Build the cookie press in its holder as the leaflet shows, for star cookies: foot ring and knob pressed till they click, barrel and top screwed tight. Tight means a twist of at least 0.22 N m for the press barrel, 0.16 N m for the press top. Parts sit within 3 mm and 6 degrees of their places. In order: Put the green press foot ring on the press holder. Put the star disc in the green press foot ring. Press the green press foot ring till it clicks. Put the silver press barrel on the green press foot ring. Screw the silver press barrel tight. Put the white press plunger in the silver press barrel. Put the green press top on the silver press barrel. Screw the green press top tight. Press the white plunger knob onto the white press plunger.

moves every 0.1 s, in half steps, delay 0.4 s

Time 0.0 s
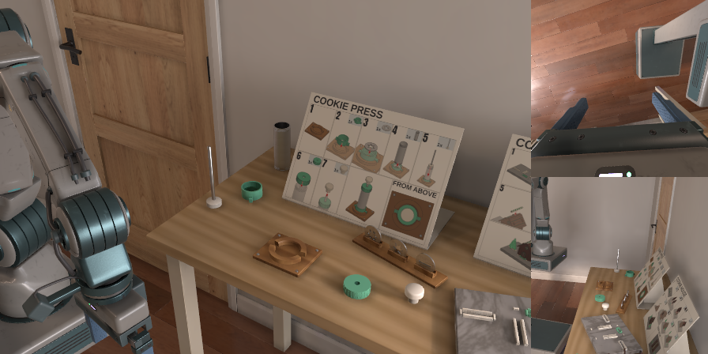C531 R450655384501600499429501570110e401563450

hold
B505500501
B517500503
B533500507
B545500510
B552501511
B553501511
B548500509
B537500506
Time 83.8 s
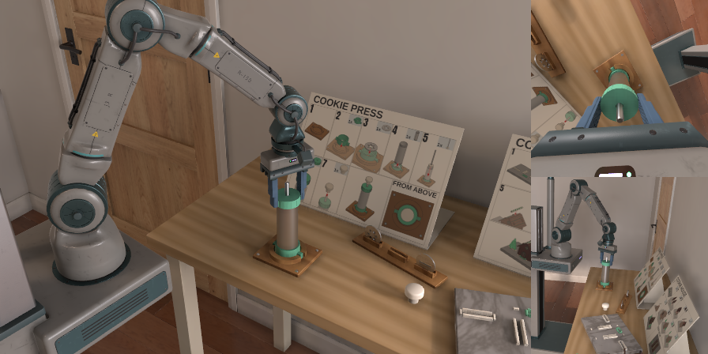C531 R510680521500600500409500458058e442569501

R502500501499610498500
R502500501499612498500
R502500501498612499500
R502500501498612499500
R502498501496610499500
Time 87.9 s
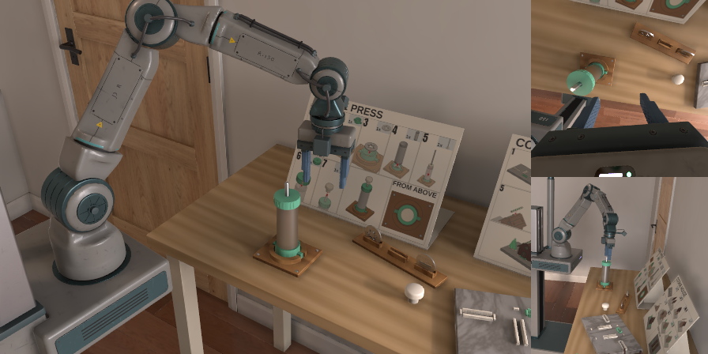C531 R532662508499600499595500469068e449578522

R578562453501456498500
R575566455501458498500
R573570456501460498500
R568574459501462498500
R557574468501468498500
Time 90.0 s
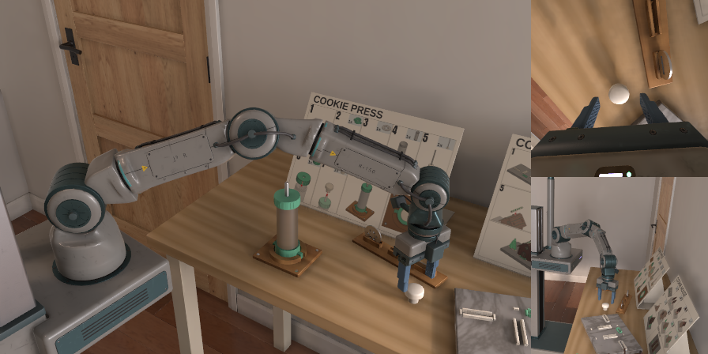C531 R577708481500600500585500553068e494626498

hold
hold
R500500500499500502460
R500500500500500500460
R500500500500500500460
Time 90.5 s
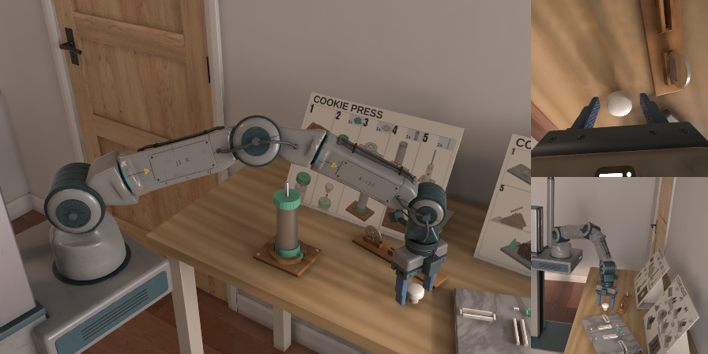C531 R577716481500600500585499553068e495629498

R498500499500500500490
R500500500500500500490
R500500500500500500490
hold
hold
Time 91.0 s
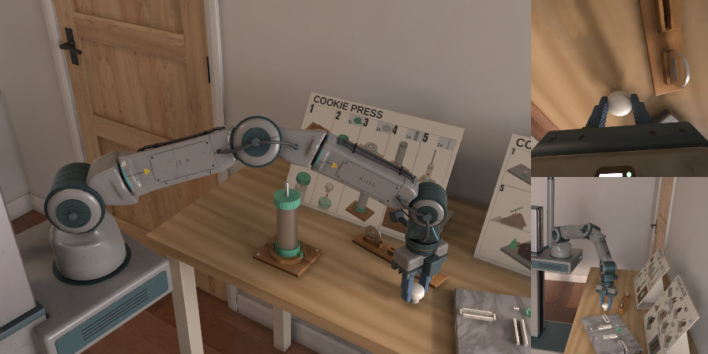C531 R577716481500600500585500553038e495630498

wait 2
R500480500
R495460503500498500500
R482438512500494500500e481450522
R467424520500492500500
R455418529500490500500
R445418534500488500500
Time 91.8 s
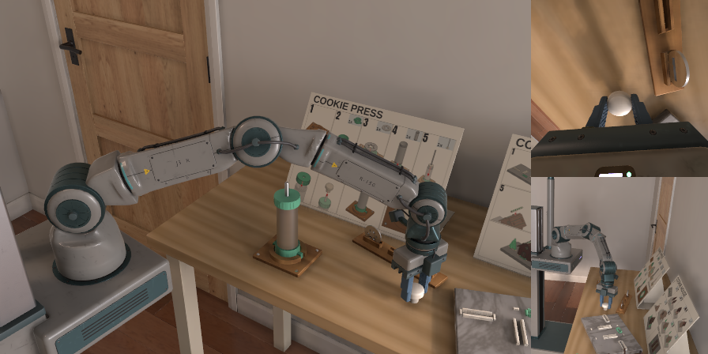C531 R577714481500600500585500553038e495629498

R440422537499488502500
R437424538499486502500
R435426540499486502500
R432428541499486502500
R430432543499484502500
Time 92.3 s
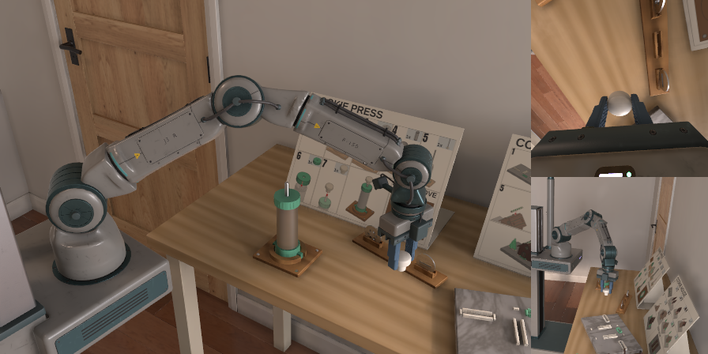C531 R569697485501600500581499558038e486609505

R427436544499484502500
R425440545500486500500
R422444547500486500500
R420450548499486502500
R419456550499486502500
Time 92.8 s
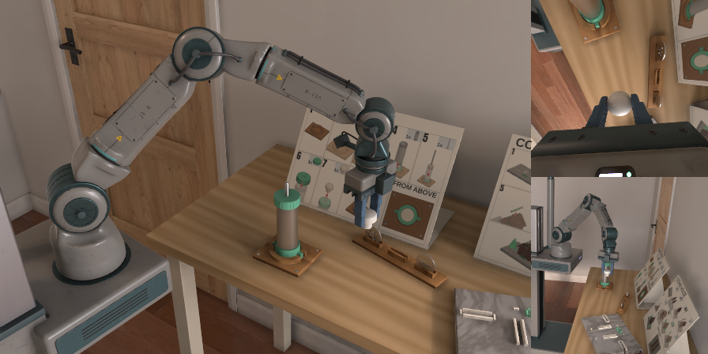C531 R550675497500600500572500570038e467588511

R416464553499486502500
R415472553499488502500
R425492545499490502500
R440510537500492500500
R464520523
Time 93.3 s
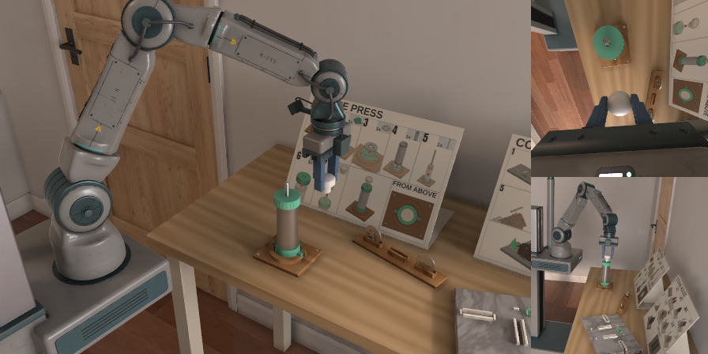C531 R528661510501600500562500579038e445572512

R485522508
R498516501
hold
hold
R500498500500498500500
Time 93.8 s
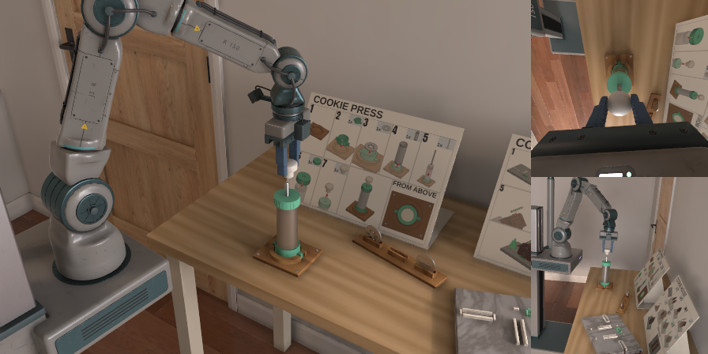C531 R510660521501600500555500583038e431566509

hold
hold
R500504500
R502508501
R502510501
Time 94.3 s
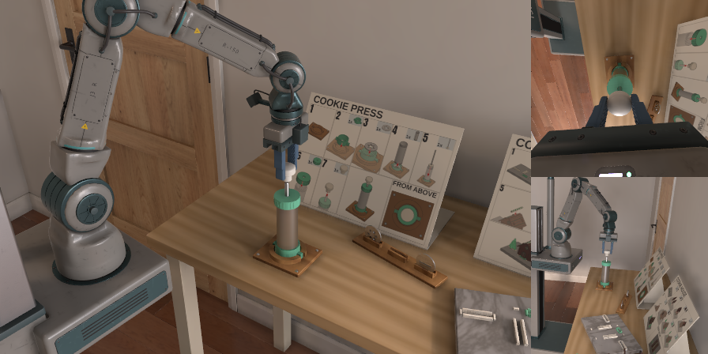C531 R510662521500600500555500584038e431566509

R500510500
R500512500
R500514500
hold
R500502500
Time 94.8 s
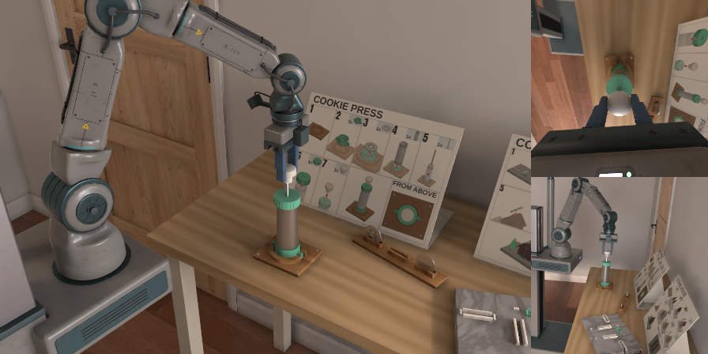C531 R510663521500600500554500584038e432566509

hold
hold
R500510500
R500520500
R500522500
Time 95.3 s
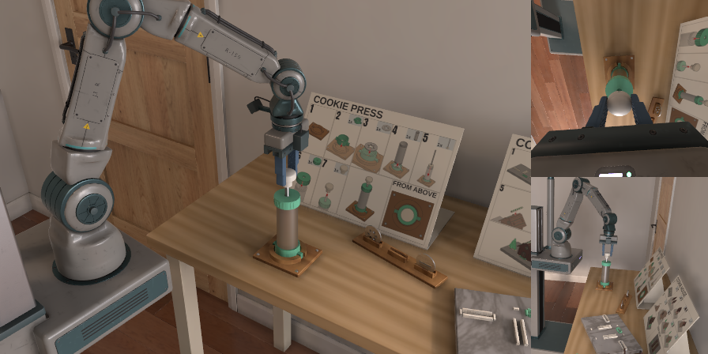C531 R510666521500600500554500584038e433567510

R500524500
R500524500
hold
R500512500
R500500500
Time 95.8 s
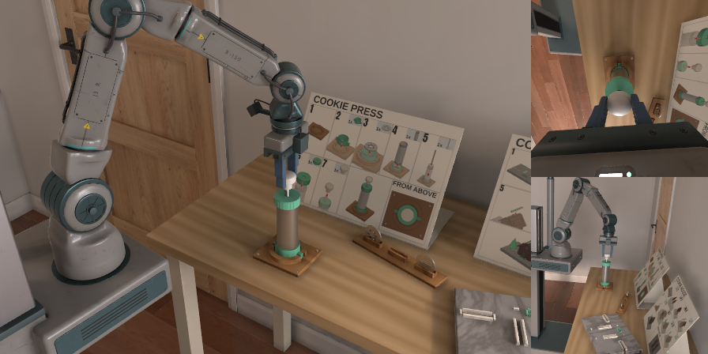C531 R510667521501600500554500584038e433567511

R502480501
R502458501
R500438500
R500430500
R499438502
R499454502
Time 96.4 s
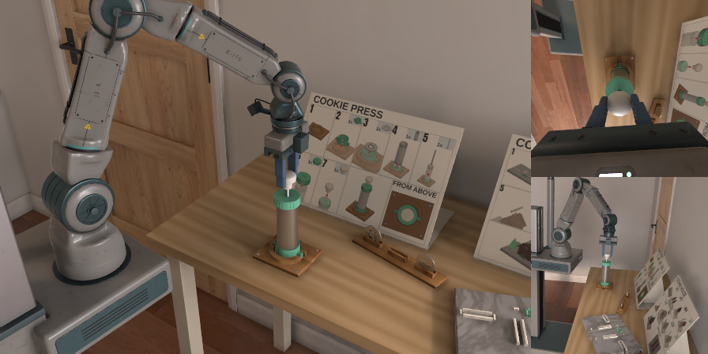C531 R510667521500600499554501584038e433567510

R502476501
R502492501
hold
hold
R500516500
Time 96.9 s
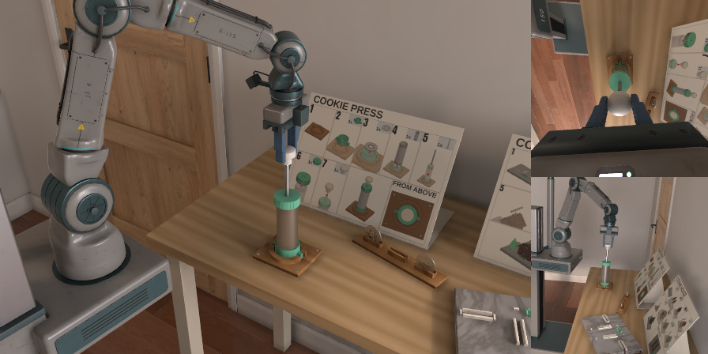C531 R510651521500600499554500584038e428564506

R500534500
R500552500
R499562502
R499558502
R500546500
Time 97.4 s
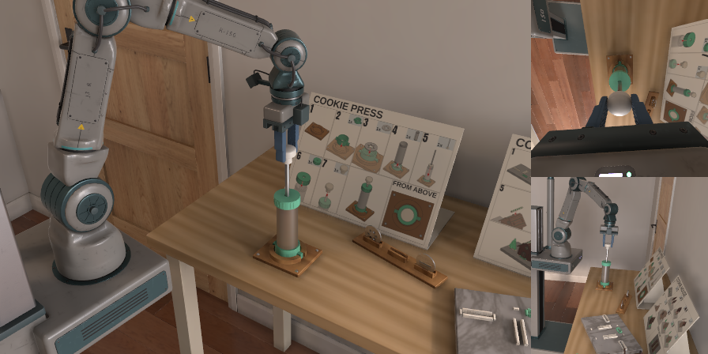C531 R510651521500600499554500584038e428564506

R500532500
R500520500
R500510500
hold
hold
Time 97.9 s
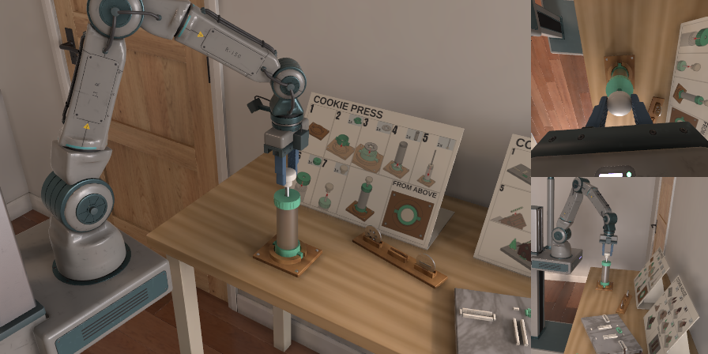C531 R510666521500600499554500584038e433567510

R500506500502500501540
R500506500502500501540
R499504502500500500540
hold
hold
R501500498
